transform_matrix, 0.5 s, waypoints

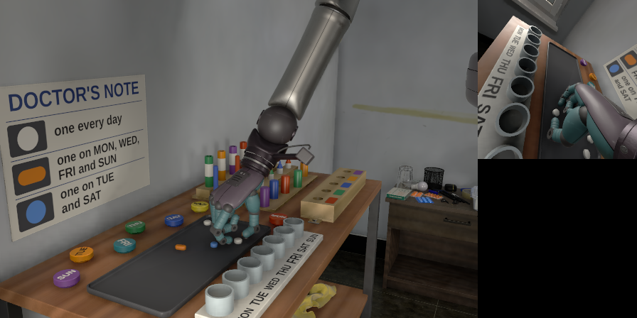R 519 -24 4, 0 -1 -100, 59 81 0, 15, tips 18 26 107, 17 68 107, 6 44 74, -10 40 66, -21 39 59. Base. Camera 320 747 362, 24 -94 -24, -97 -25 0
matrix: -0.806 0.592 0.001 0.519 0.592 0.806 -0.007 -0.024 -0.005 -0.005 -1.000 0.004; gripper: 0.015; thumb: 0.018 0.026 0.107; index: 0.017 0.068 0.107; middle: 0.006 0.044 0.074; ring: -0.010 0.040 0.066; little: -0.021 0.039 0.059
base: 0.000 0.000 0.000

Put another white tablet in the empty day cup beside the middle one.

matrix: -0.811 0.585 -0.001 0.519 0.585 0.811 -0.006 -0.024 -0.002 -0.005 -1.000 0.000; thumb: 0.018 0.026 0.106; middle: 0.006 0.044 0.073; ring: -0.010 0.040 0.065
